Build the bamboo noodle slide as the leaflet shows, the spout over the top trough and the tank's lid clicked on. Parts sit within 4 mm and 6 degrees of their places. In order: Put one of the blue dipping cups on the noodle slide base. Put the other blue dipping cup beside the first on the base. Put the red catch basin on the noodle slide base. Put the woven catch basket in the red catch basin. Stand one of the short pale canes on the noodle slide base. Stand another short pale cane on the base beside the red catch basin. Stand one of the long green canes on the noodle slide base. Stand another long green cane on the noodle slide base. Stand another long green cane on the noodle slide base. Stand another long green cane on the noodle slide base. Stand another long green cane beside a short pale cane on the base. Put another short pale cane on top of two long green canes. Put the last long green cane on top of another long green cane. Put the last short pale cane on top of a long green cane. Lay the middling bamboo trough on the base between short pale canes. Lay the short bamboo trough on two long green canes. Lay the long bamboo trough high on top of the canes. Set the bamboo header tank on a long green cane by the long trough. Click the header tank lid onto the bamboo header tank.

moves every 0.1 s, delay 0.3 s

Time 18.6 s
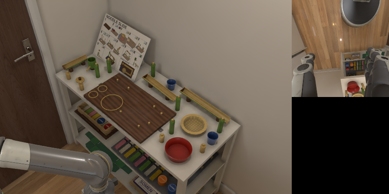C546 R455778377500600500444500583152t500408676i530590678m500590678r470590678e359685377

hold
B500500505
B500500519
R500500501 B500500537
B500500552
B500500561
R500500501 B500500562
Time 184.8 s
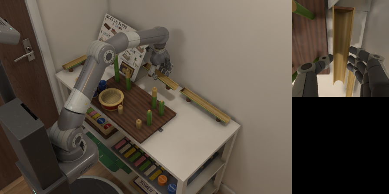C546 R516802595503600503574496567042t500467675i530532678m500533678r470533678e446714524

R496465494500508500500
R494477492500512500500
R492486490500515501500e488492497
R492492488499517501500e487492497
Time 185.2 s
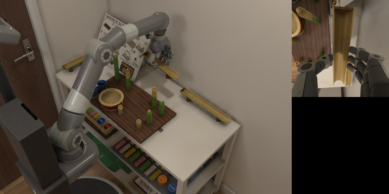C546 R516784594504600503577495563042t500467675i530532678m500533678r470533678e445711522

R491495488499518500500
R492498487500519500500
R491499488500518500500
R491500488500518500500
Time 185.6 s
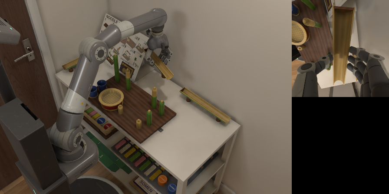C546 R513778590504600502590496543042t500467675i530532678m500533678r470533678e440707520

R491500488500518500500
R492500487499518500500
R492500487499518500500
R491501488500518500500
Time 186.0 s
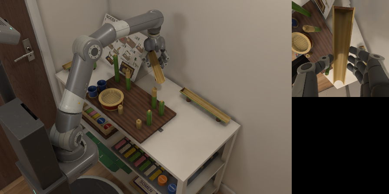C546 R508778584504600501599495513042t500467675i530532678m500533678r470533678e433701516

R491500488500518500500
R491499488500518500500
R492499488500518500500
R491500487500518500500
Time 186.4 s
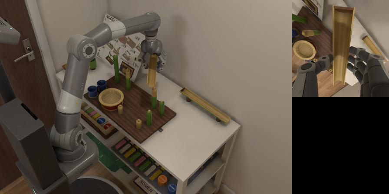C546 R505778579505600500599495488042t500467675i530532678m500533678r470533678e429699513

R491500487499518500500
R491500488499518501500
R491500488500518501500
R491500487500518500500
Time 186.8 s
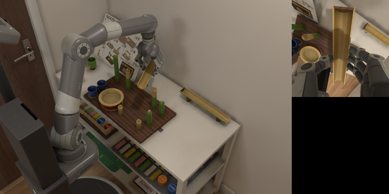C546 R501778573504600498592495461042t500467675i530532678m500533678r470533678e425695510

R491500487499518500500
R492500488499518500500
R492500488500518500500
R491500488500518500500
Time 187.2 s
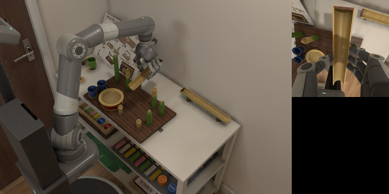C546 R496778567503600497575495434042t500467675i530532678m500533678r470533678e420692506

R491500488499518500500
R491500488499518500500
R491500487500518500500
R492499487500518500500
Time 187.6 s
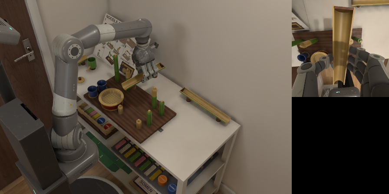C546 R492779562502600496554495416042t500467675i530532678m500533678r470533678e417690502

R492500488500518501500
R492501488499518501500
R491500488499518500500
R491499488500518500500
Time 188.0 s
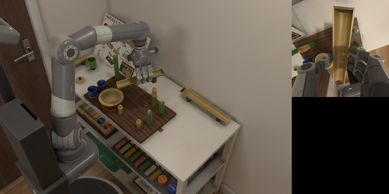C546 R489778557501600495532495405042t500467675i530532678m500533678r470533678e415688498

R491500487500518500500
R492500487499518500500
R491500488499518500500
R491500488500518500500
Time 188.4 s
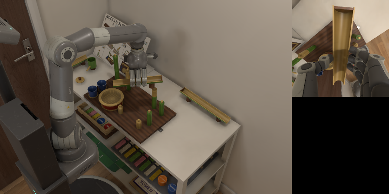C546 R484779551499600495501495400042t500467675i530532678m500533678r470533678e413686491

R492500487500518501500
R492500487500518501500
R492500488499518500500
R491501487499518500500
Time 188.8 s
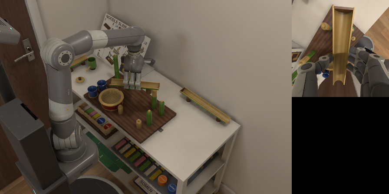C546 R481779547498600495477495403042t500467675i530532678m500533678r470533678e412684486

R491503488500518500500
R492505488500518500500
R492509488500516501500
R492515490500514501500
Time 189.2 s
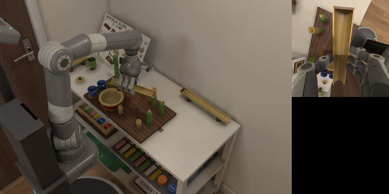C546 R477779541497600496451495413042t500467675i530532678m500533678r470533678e412683478

R494525492499512500500
R497537495499507500500
R499542498500503500500
R500540500e494504529
